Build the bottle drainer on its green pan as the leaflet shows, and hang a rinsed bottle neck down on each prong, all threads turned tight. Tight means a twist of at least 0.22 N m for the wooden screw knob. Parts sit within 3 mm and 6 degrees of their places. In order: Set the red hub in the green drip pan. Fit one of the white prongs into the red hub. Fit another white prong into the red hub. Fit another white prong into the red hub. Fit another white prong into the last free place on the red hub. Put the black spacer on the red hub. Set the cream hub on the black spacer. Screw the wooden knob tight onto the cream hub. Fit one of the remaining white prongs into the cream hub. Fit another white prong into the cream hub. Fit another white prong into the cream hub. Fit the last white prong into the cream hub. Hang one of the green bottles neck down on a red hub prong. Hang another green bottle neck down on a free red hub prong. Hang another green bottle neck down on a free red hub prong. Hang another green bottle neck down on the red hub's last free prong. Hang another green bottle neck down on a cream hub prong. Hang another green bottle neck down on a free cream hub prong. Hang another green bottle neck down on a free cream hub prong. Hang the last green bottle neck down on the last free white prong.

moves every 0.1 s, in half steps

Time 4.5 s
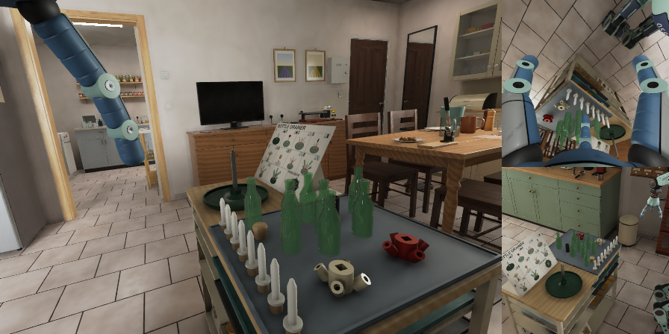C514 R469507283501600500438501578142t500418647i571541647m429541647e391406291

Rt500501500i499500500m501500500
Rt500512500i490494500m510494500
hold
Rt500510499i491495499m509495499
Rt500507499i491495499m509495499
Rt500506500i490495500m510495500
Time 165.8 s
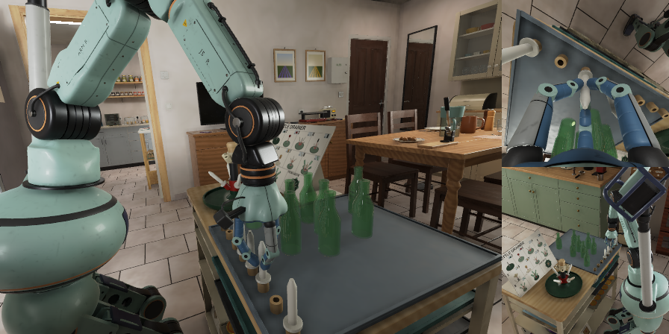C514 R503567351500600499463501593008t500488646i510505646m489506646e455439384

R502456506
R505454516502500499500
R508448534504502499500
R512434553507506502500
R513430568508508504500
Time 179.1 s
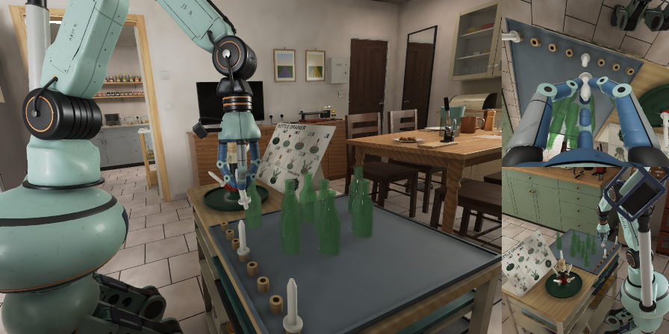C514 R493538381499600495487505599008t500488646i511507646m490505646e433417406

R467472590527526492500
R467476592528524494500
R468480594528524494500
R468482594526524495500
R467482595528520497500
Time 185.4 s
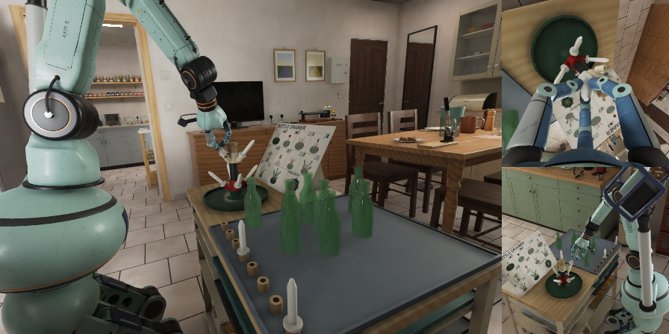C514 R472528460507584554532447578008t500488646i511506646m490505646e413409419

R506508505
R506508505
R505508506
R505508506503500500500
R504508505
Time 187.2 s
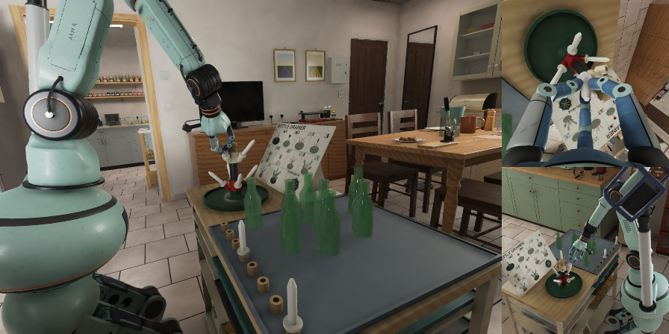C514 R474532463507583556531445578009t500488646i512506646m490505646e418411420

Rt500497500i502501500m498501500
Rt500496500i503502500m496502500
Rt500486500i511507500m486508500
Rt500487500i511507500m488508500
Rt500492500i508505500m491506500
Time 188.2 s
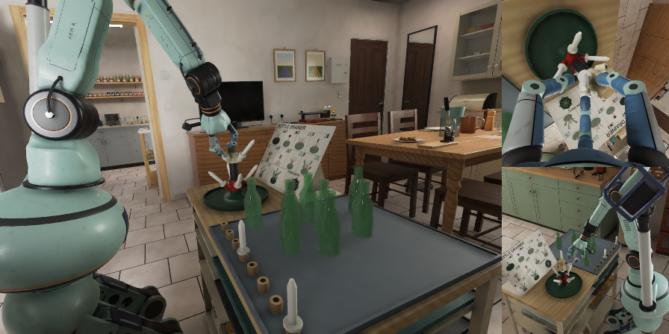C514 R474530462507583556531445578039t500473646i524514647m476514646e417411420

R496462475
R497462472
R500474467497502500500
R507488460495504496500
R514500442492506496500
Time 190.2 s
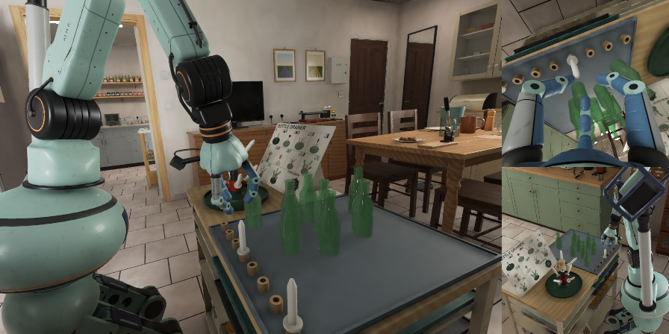C514 R490549375512596525540472587039t500473646i524514647m476514646e438421393

R508528464498508501500
R505524486
R503516500
R501506502
hold
hold
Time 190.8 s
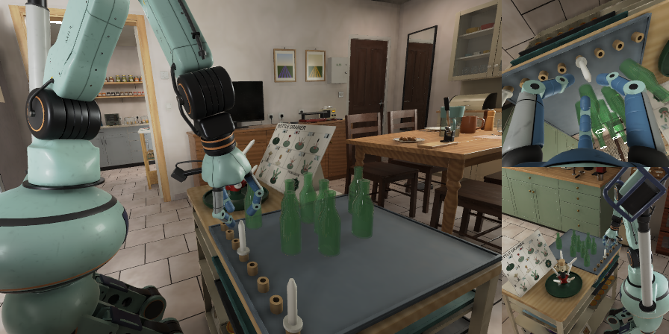C514 R491553372512596525542473587039t500473646i524514647m476514646e442425390

R502516503
R504534509
R506544511
R506544511501500502500
R504536509
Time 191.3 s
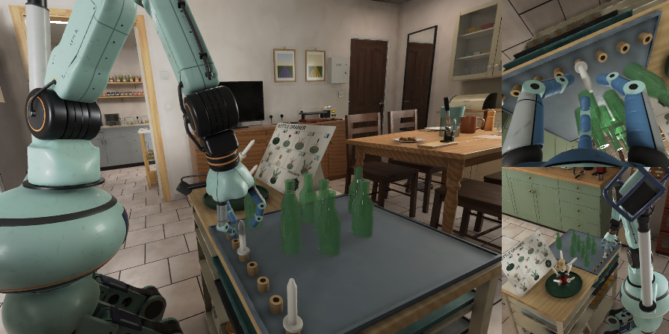C514 R492562374512596525542472586039t500473646i524514647m476514646e447430388

R503528508
R502524506
R501518504
R500510503
hold
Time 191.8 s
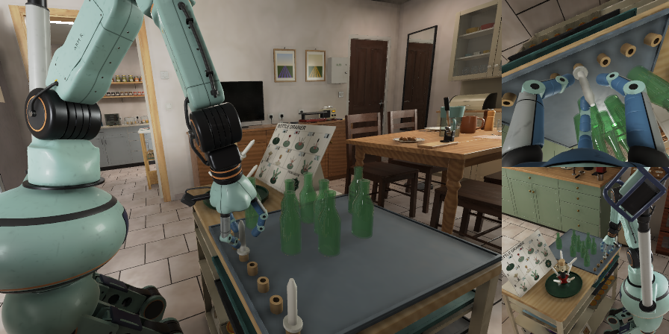C514 R493568375512596525542472586039t500473646i524514647m476514646e451433387

hold
R500500500
Rt500505500i495497500m504498500
hold
Rt500505500m504498500
Rt500505500i495497500m504498500
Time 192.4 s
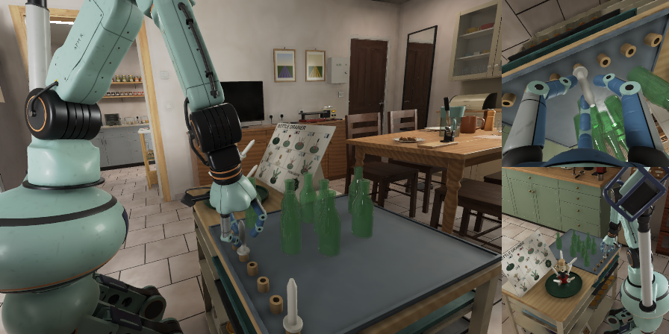C514 R493568375512596525542472586029t500478646i519511647m480512646e451433387

Rt500505500i495497500m504498500
Rt500505500i495497500m504498500
Rt500505500i495497500m504497500
Rt500505500i495497500m504497500
Rt500505500i495497500m504497500
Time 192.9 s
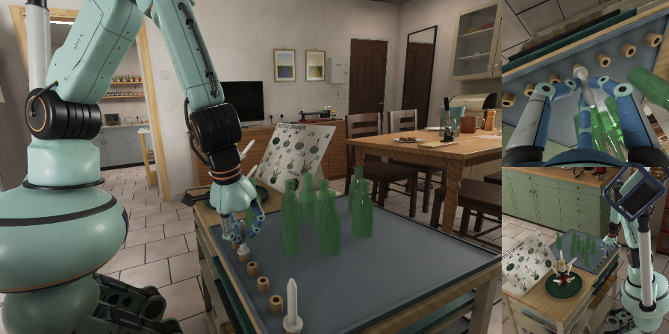C514 R493568375512596525542472586014t500486647i512507647m486508647e451433387

Rt500505500i495497499m504498500
Rt500501500i498499499m501500500
Rt500506497i491495495m508495496
Rt500511493i484491489m516491490
Rt500516490i479488485m521488486
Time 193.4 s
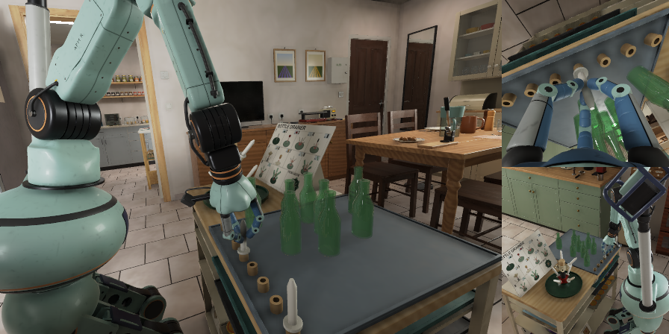C514 R493568375512596525542472586009t500489646i510506646m487507646e451433387

R500498500t500515492i480489487m520489487
R500480500t500514492
R501460502
R502446509501504502500
R503440518502510503500
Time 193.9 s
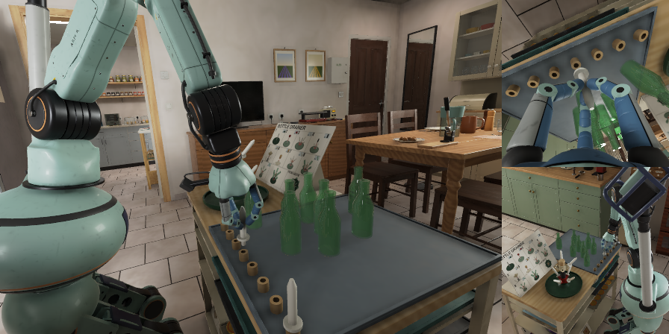C514 R493559377512596525544472585008t500489645i510505646m488507646e447429390

R505430536505512506500
R505420554507512510500
R506418565507512512500
R508424574506510515500
R510430580503508518500
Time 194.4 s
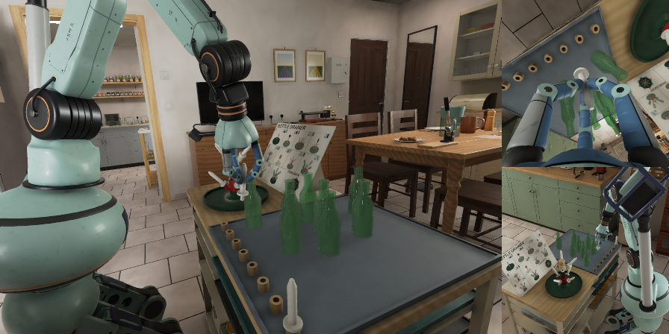C514 R494537394504596529557474578008t500489645i510505646m488507646e435419401

R510434583500506520500
R509440586497504522500
R510444590494506522500
R509446596490506520500
R509450598486506521500
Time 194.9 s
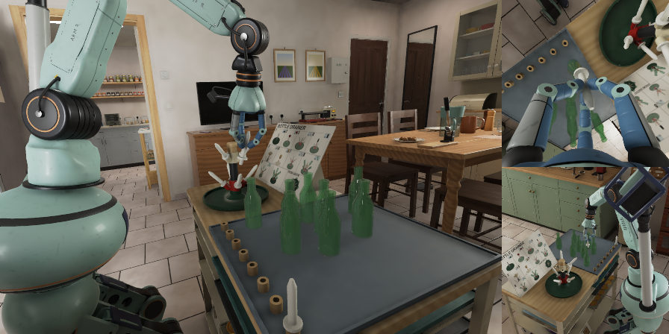C514 R496521418487597522564492576008t500489645i510505646m488507646e430416412

R507456600483506520500
R507462600479508518500
R507466602474510515500
R507468605471510512500
R505474604470512507500
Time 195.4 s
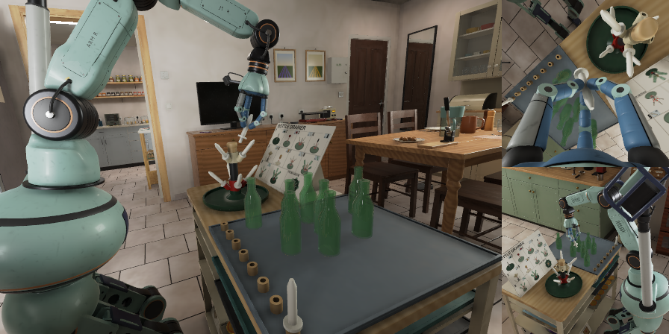C514 R498511446474597500570519569008t500489646i510505646m488507646e435420424

R504480605468514504500
R504486605467514500500
R503494600468516494500
R501500594470518490500
R500506593470518487500
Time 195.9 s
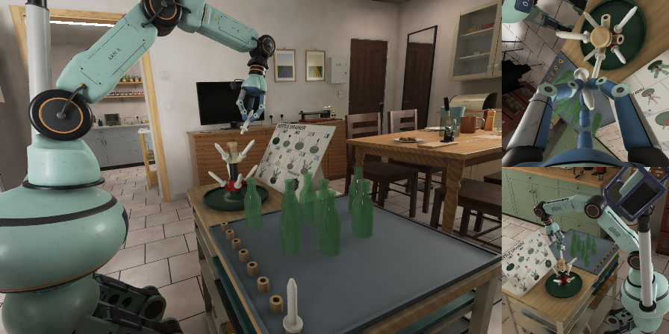C514 R498508473476593474581534548008t500489646i510505646m488507646e442432442

R498514587474518485500
R495520584474518482500
R495528579474518482500
R492538573476520481500
R490546563477520480500
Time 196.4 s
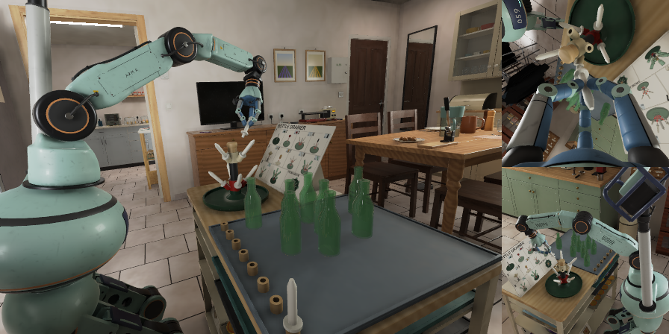C514 R497515495485588455593528523008t500489646i510505646m488507646e445451461

R487552552478520481500
R487544532482516486500m520490487
R491534514487512490500
R490526497494506495500
R490524487
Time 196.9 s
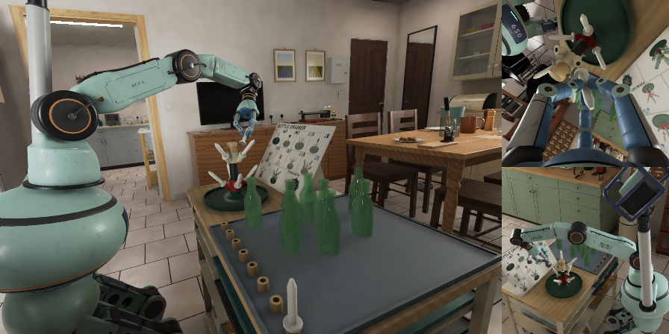C514 R494525500487583445597521509008t500489646i510505646m488507646e445464470

R493514490500500500500
hold
R500500500
hold
hold
R499502498
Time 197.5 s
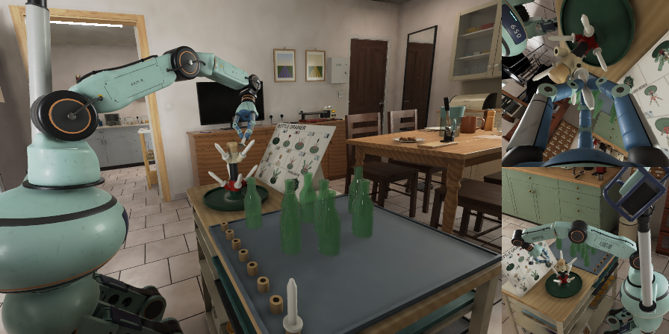C514 R493527499487583445597521509008t500489646i510505646m488507646e444462469

R496506495500500497500
R495508494500498497500
R492508493500498497500
R494508495
R495508494502500499500
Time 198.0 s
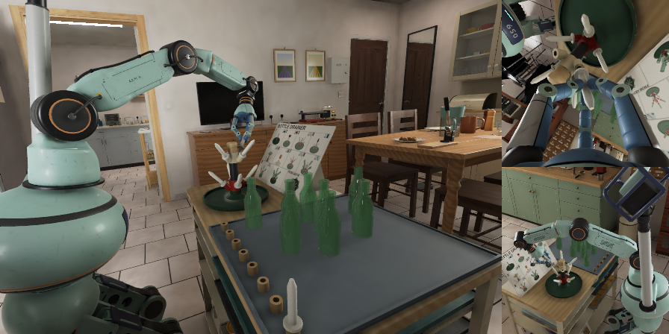C514 R492529497490583445598519510008t500489646i510505646m488507646e443458468

R495508494502498499500
R495506494
R495506494
R495508494502500499500
R495508494
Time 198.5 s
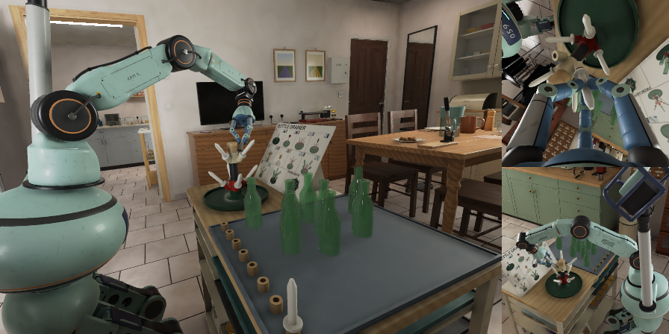C514 R491531496491584446598518511008t500489646i510505646m488507646e442454467

R495508494
R498508494
R498508494
R496510495
R496508495t500513493i480491488m520490487
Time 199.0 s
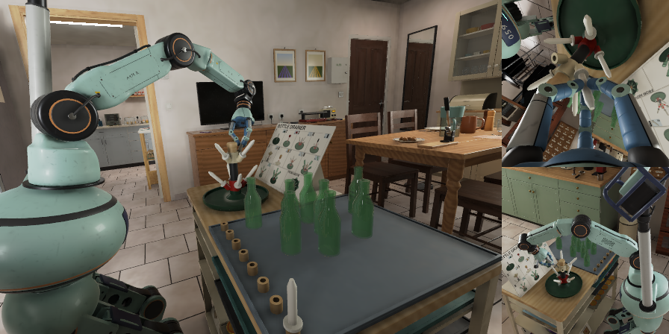C514 R490533494491584447598518511008t500489645i510505646m488507645e441453466

R500500500
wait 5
Rt500511494i483492490m517492490
Rt500505497i492496496m508496496
Rt500499500i501500500m499500500
Rt500497500i502501500m498501500
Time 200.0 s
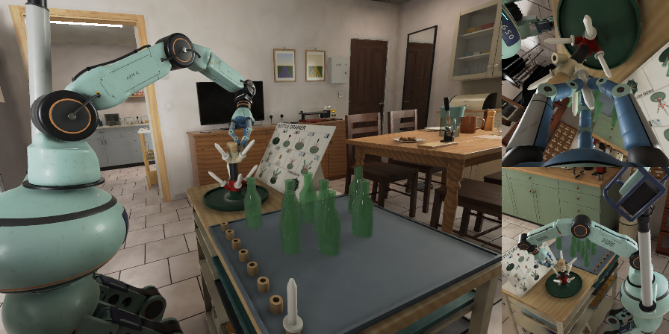C514 R490533494491584446598518511010t500488646i511506647m487507646e441453466

Rt500496500i504502500m496502500
Rt500486500i513508499m488507500
Rt500487501i513508500
Ri509506500m493504501
Ri503502501
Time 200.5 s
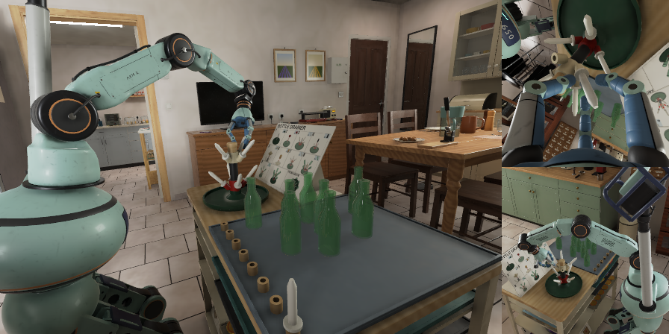C514 R490533494491584446598518511038t500474646i524513646m476514646e441453466

hold
R500498500
R502486509
R504470519
R505460526
R505456526502500499500
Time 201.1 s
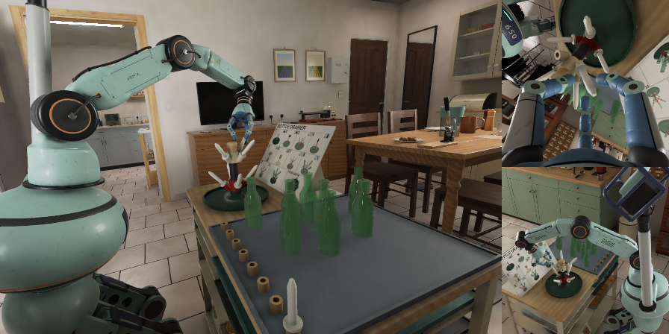C514 R491527498491584447598518511039t500473647i524514647m476514647e441455467

R504454509506502498500
R501454484509502498500
R497456450514498505500
R493460420518494511500
R493474400521492514500
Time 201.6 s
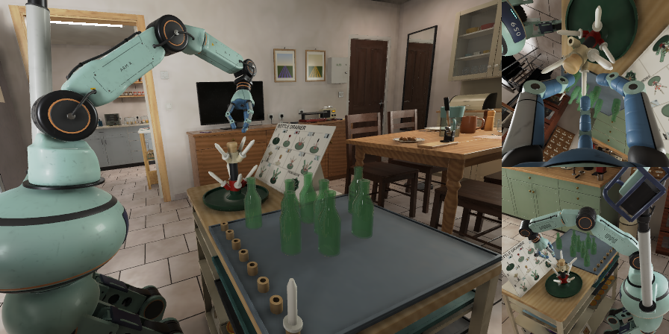C514 R490515490489589456597519515039t500473647i524514647m476514647e438440457

R493494395519490516500
R495512394519492516500
R496528395518494514500
R499542398517496512500
R502552403516498511500
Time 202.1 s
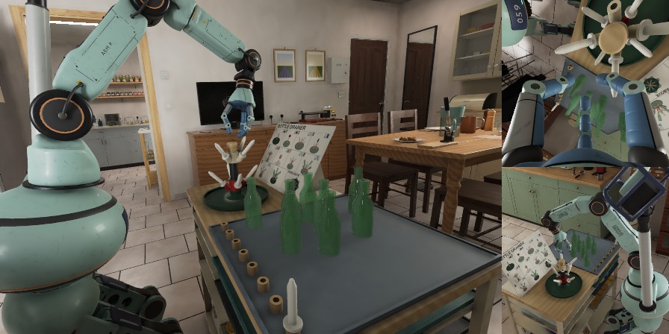C514 R489521461480594471592528526039t500473647i524514647m476514647e435425438

R504556409512504509500
R503556415506510505500
R501546432501512504500
R502532453498510507500
R501518474
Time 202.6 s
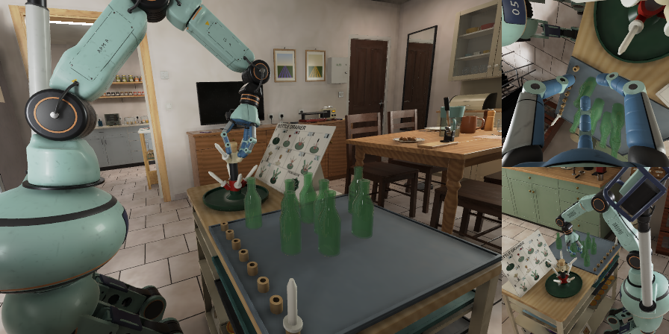C514 R489534441471593479592533521039t500473647i524514647m476514647e440426431

R500508490498502501500
hold
hold
hold
B499498500
